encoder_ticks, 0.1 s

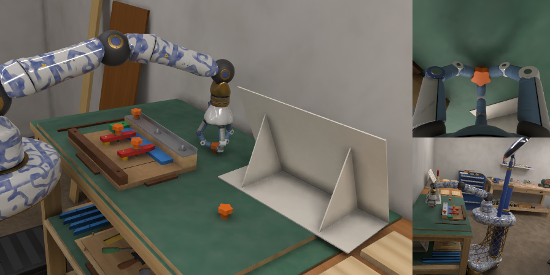R joints -3 69 -40 47 38 73 28, 683 -125 31, 1 -1 -100, 59 -80 1, 29, tips 0 -22 133, 19 12 133, -20 11 134. Torso joints 530. Base. Camera -132 -1052 593, 59 71 -39, 79 -61 8
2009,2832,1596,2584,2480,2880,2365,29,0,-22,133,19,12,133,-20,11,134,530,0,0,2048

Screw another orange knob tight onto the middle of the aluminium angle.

2009,2832,1596,2584,2480,2880,2365,15,0,-21,131,16,10,130,-16,9,130,530,0,0,2048
